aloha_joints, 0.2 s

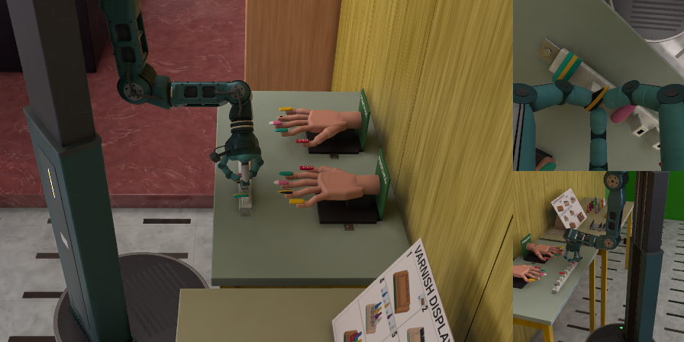R joints 40 -3 98 -43 -84 -104, 253 -257 42, -4 -6 -100, 44 90 -7, 14, tips 0 -17 137, 13 7 135, -13 7 135. Torso joints 811. Base. Camera -514 -1333 1151, 47 62 -63, 81 -59 3
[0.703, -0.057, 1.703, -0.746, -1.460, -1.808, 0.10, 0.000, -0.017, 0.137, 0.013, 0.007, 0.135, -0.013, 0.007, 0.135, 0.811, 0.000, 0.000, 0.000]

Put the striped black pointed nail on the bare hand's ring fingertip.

[0.665, -0.050, 1.747, -0.750, -1.525, -1.815, 0.00, 0.000, -0.013, 0.135, 0.011, 0.006, 0.134, -0.010, 0.006, 0.134, 0.811, 0.000, 0.000, 0.000]
